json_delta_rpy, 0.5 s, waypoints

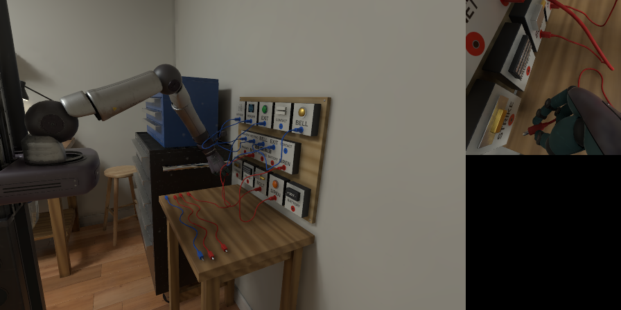R 705 218 102, 59 40 -70, 1 -87 -49, 0, tips 13 38 123, 25 56 125, 7 45 63, -10 43 56, -22 42 51. Base. Camera 200 -785 456, 46 86 -23, 89 -46 4

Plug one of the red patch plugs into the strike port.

{"arm": {"position": {"x": 22.8, "y": 0.0, "z": -7.8}, "rotation": {"roll": 0.2, "pitch": -0.2, "yaw": 1.0}, "thumb": {"thumb_x": 6.7, "thumb_y": 6.2, "thumb_z": -2.3}, "index": {"index_x": -8.2, "index_y": -5.5, "index_z": -2.5}, "middle": {"middle_x": 0.0, "middle_y": 0.0, "middle_z": -0.1}, "ring": {"ring_x": -0.2, "ring_y": -0.5, "ring_z": -0.2}, "little": {"little_x": 0.4, "little_y": 0.0, "little_z": -0.1}}}
